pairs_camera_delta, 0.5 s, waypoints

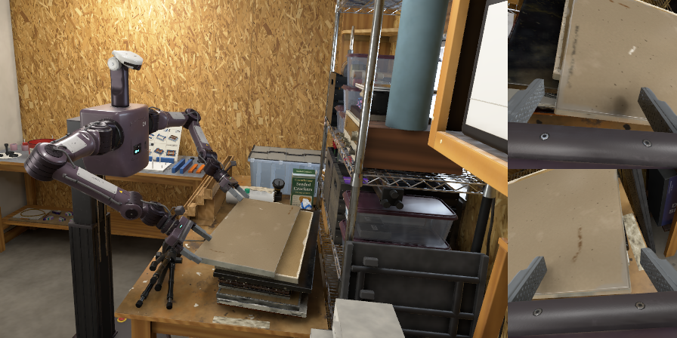R -174 271 1392, 79 59 15, -19 47 -86, 110. L -49 133 1911, 72 67 -17, -24 1 -97, 110. Base. Camera 861, 6 -96 -27

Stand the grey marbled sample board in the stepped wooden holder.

R: position x=+2 y=+2 z=-1 rotation rx=+0.2 ry=-0.1 rz=+0.3 | L: position x=+2 y=+1 z=-1 rotation rx=-0.2 ry=+0.0 rz=+0.3 | base forward=+1 left=+0 turn_left=+0.0
